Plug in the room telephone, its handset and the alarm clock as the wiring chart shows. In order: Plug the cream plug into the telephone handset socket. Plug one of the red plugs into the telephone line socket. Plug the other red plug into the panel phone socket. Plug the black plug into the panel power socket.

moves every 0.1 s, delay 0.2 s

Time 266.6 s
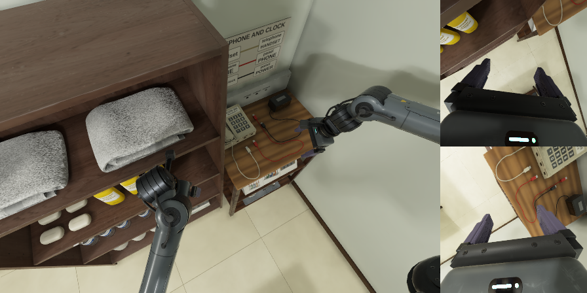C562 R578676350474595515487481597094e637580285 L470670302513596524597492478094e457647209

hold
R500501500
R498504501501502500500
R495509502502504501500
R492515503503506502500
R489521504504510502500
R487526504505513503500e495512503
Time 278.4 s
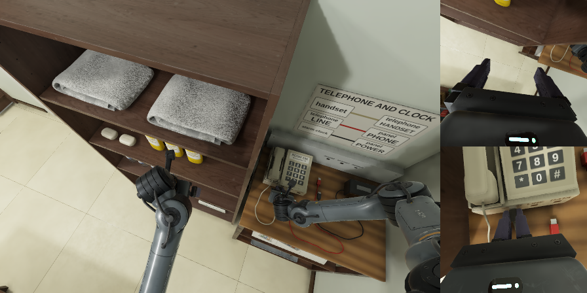C561 R569740325520578559595500468015e611626281 L468669303513596524597492478094e455647211

R506498514
R506498514
R506497513
R505497513
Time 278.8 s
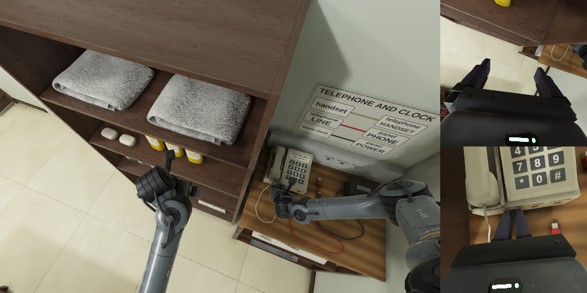C561 R569740328520578559595500468015e612625281 L468669303513596524597492478094e456647211

R506497514
R507496514
R508496515
R509495517
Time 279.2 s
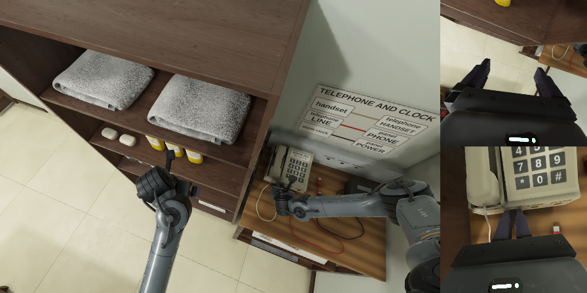C561 R569740329519579558595500468015e612625281 L468669302513596524597492478094e456647211

R510495520
R511495522
R503498505502500499500
hold
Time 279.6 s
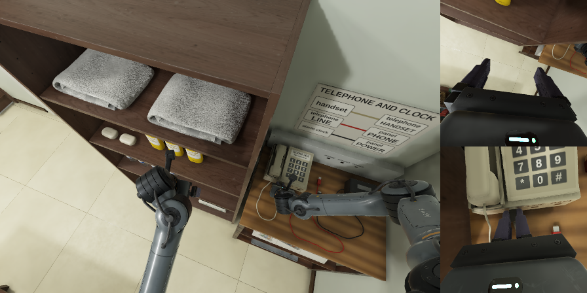C562 R574740327519580557595500468015e617624280 L473669300513596524597492478094e460646209

hold
R504498505502501499500
hold
hold
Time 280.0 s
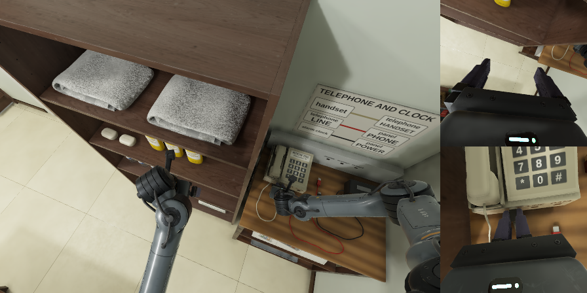C561 R569740329519579558595500469015e612625281 L468669303513596524597492478094e455647211

R504498504503501499500
R504498503503501499513
hold
hold
hold
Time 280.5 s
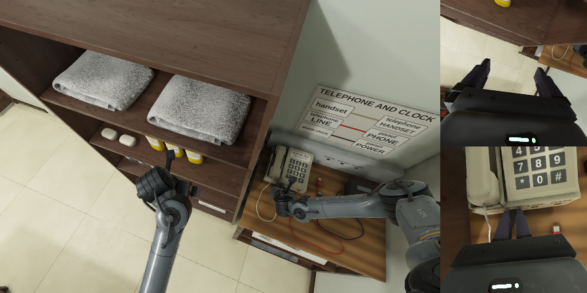C561 R569740329519578559595501468015e612625281 L468669303513596524597492478094e456647210

hold
hold
hold
hold
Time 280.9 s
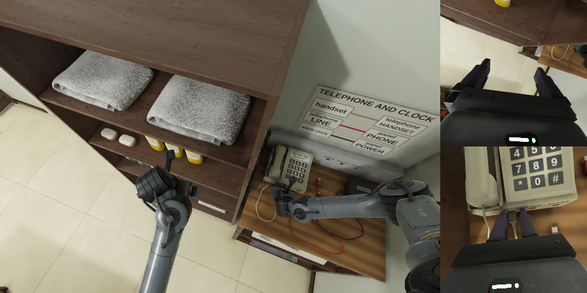C561 R570740329520578560595500468028e612625281 L469669303513596524597492478094e455647210

R499493498
R498485493
R500480483
R505479475500501500500
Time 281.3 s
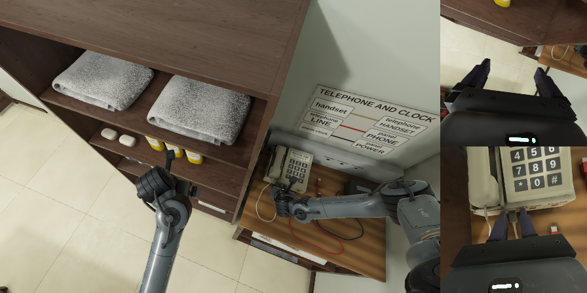C561 R570736328520577560595500468028e613624281 L469669303513596524597492478094e455647210

R517488468500502499500
R527499465500503499500
R529504467500503500500
R525504473501503500500
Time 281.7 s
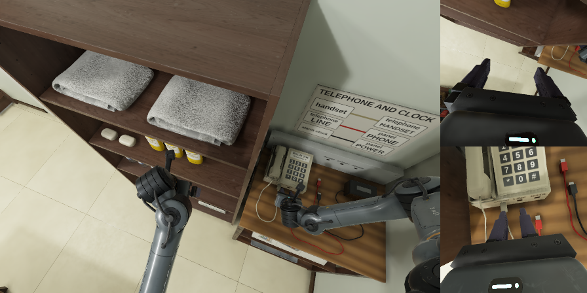C561 R575731317522577559594500466028e618619281 L469669303513596524597492478094e455647210

R517503482
R511503488500501499500
R506501494
hold
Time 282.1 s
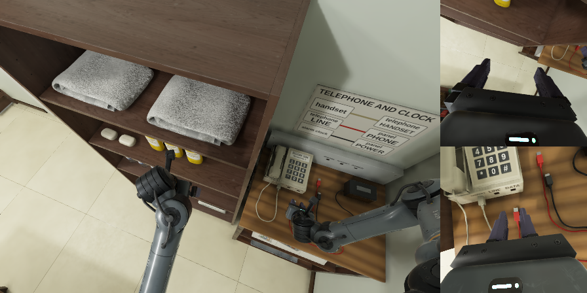C561 R584732306524577559593500462028e621618279 L469669303513596524597492478094e455647210

hold
hold
hold
R499507501
R499513503500500501500
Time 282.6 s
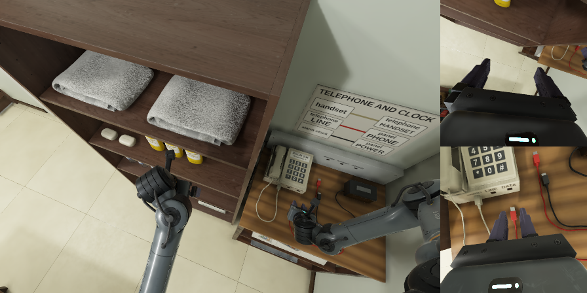C561 R585732305525577559593499462028e621618278 L469669303513596524597492478094e455647210

R499517504
R499519504
R499517502
R499514502
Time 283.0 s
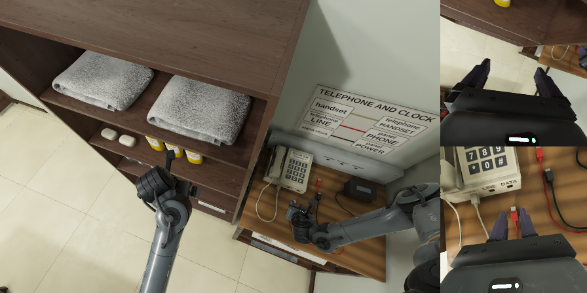C561 R585738307524577559593500462028e619621277 L469669303513596524597492478094e455647210

R501511502
R500509501
R500505500
hold
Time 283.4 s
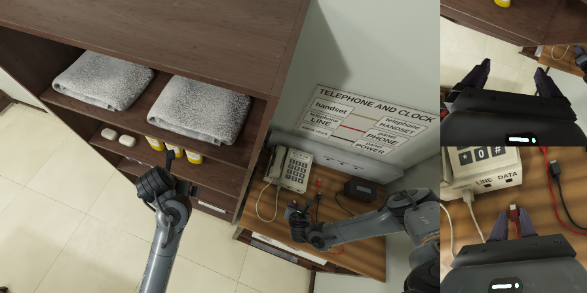C561 R584745308524577559593500462028e616626275 L469669303513596524597492478094e455647210

hold
R500500500500500500472
R500500500
hold
hold
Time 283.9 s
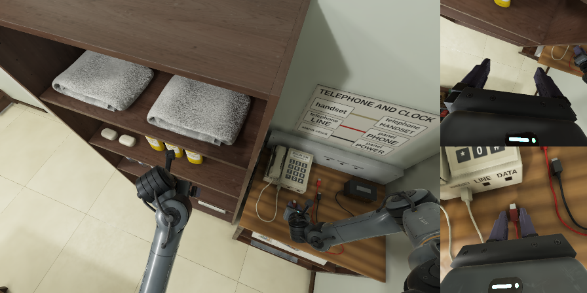C561 R584745308524577559593500462028e616626275 L469669303513596524597492478094e455647210

hold
hold
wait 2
R498494502
R495489506
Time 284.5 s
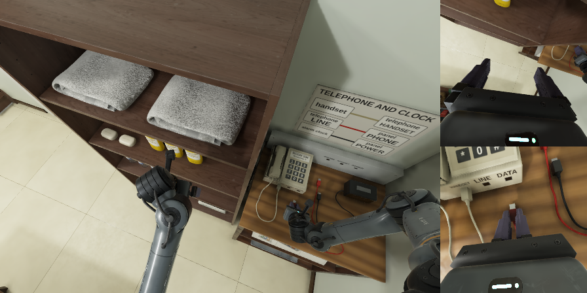C561 R584745308524577559593500462015e616626275 L469669303513596524597492478094e455647210

R488489513500499500500
R482491518500498500500
R484494519500498500500
R491497519
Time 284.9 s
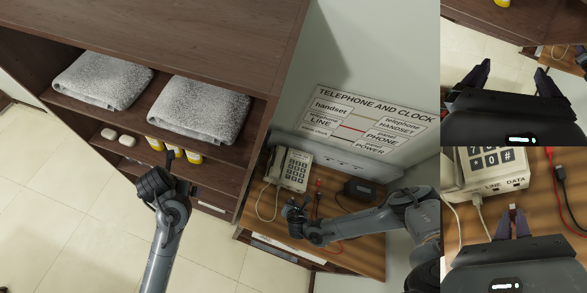C561 R581741312523577559593500463015e616624277 L469669303513596524597492478094e455647210

R498499516500499500500
R501500511
R502500505
hold
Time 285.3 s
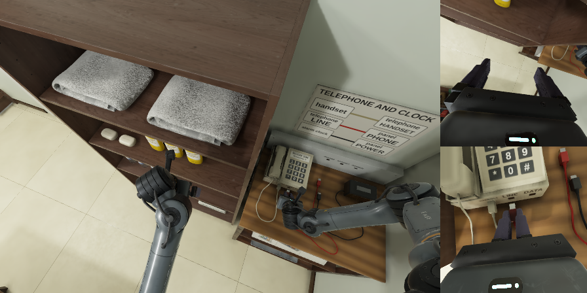C561 R578740319522577560594500465015e615624279 L469669303513596524597492478094e455647210

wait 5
R500500501
R501500503
R502500505
R503500506
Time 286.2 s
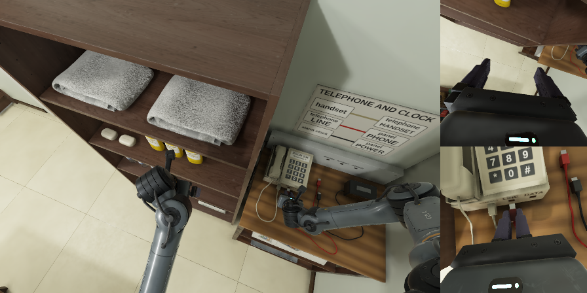C561 R578740320522577560594500465015e615624279 L469669303513596524597492478094e455647210

R502500506
R502500505
R502499505
R503499507500500500500
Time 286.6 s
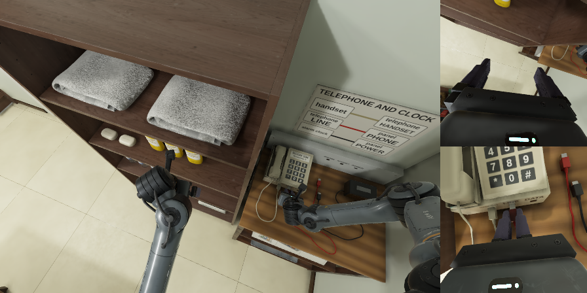C561 R579740322522577560594500465015e616623279 L469669303513596524597492478094e455647210

R503499509
R504499509
R504498509
R505498511
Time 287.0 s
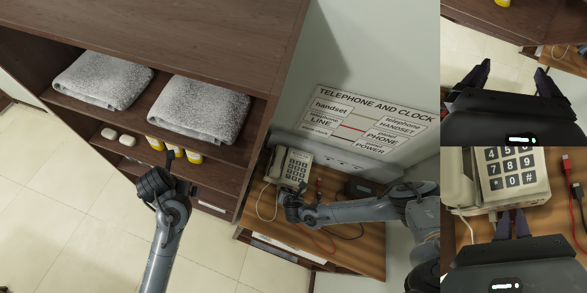C561 R579740324522578559594500465015e616622280 L469669303513596524597492478094e455647210

R505498513
R506497515
R506497515
R506496516
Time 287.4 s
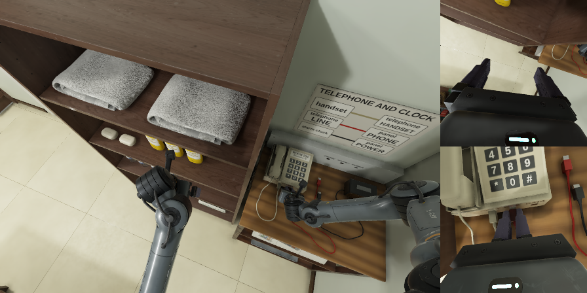C561 R580740325522578558594500465015e617622280 L468669303513596524597492478094e456647211

R507496518
R508495520
R509495522
R502498505501500500500
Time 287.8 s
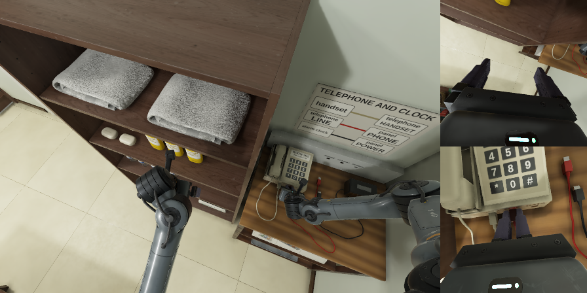C562 R584740323521579557594500465015e622621278 L473669301513596524597492478094e460646209

R502498505502500499500
hold
hold
R502498506502501500500
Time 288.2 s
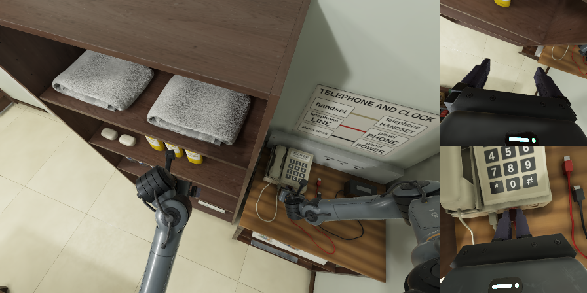C561 R580740325521579557594499466015e617622280 L469669303513596524597492478094e455647211

hold
hold
R502498505503500499500
R502498505503500499513
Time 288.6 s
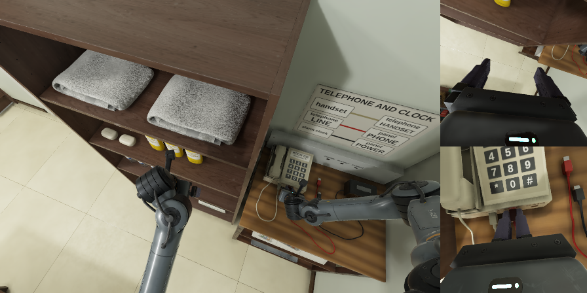C561 R580740325521579558594500465015e617622280 L468669303513596524597492478094e455647210

R502498504
hold
hold
hold
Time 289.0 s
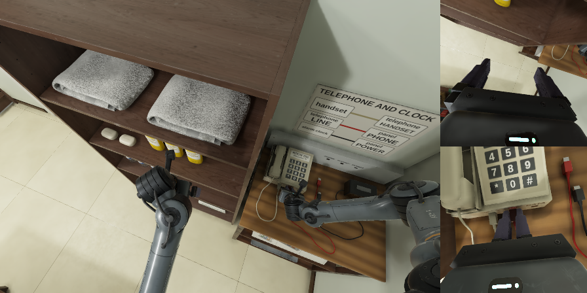C561 R580740325522578559594500465024e617622280 L469669303513596524597492478094e455647210

hold
hold
R499493499
R498484495
R499475490
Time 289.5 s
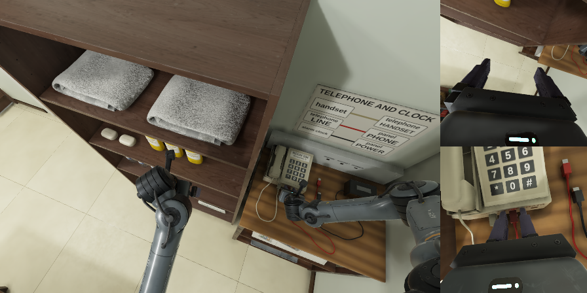C561 R580739325522577559594500465028e617622280 L469669303513596524597492478094e455647210

R504471489
R522479498501501499500
R540490508503501499500
R548496513503501499500
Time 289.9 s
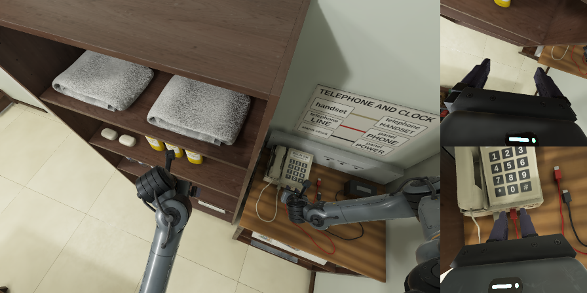C561 R581728322522577560594500465028e624614281 L469669303513596524597492478094e456647210

R549499514502501499500
R548503515502501499500
R546506514502500499500
R539509512
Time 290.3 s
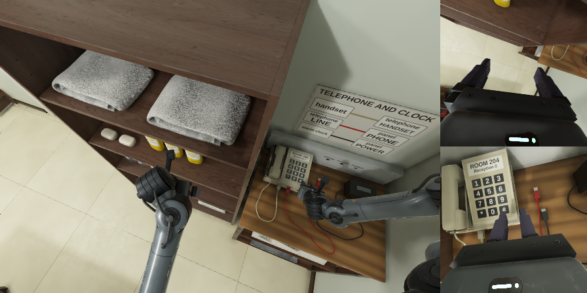C561 R599727327524575562593500464028e629608280 L469669303513596524597492478094e455647210

R531510509
R521509506
R513506504
R506503502
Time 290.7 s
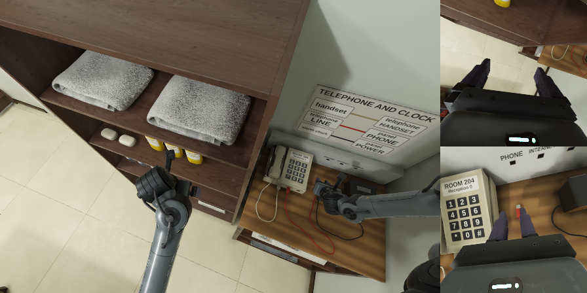C561 R618731332525573563593500464028e630607279 L469669303513596524597492478094e455647210

R502501500
hold
hold
hold
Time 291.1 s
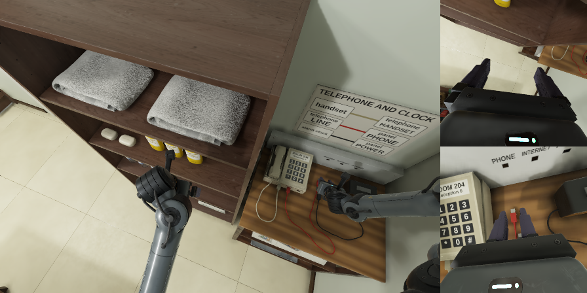C561 R621732333525573563593500464028e630608278 L469669303513596524597492478094e455647210

R499506501501501500500
R498513503
R497517503500501500500
R499518503500501500500
R500517503500501500500
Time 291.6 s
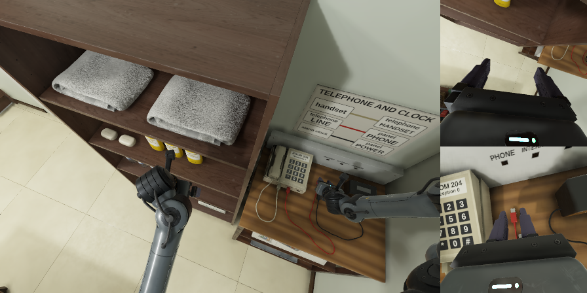C561 R620736334525573564593500463028e627612278 L468669303513596524597492478094e455647210

R500514501
R500511501
R500509501
hold
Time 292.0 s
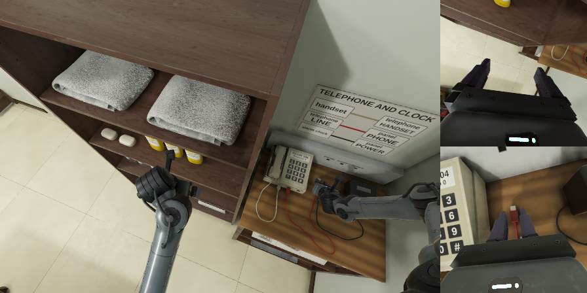C561 R620743335526573563592500462028e623619277 L469669303513596524597492478094e455647210

R500501500
R501500500500500500472
hold
hold
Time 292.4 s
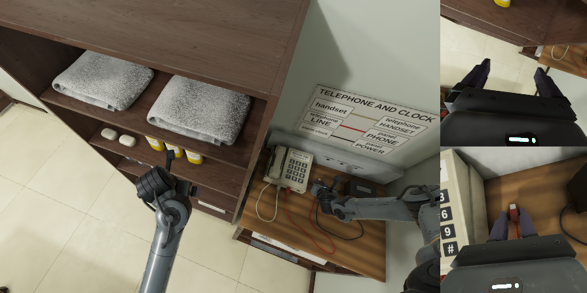C561 R620745335526573563592500462028e622620277 L469669303513596524597492478094e455647210

hold
hold
hold
hold
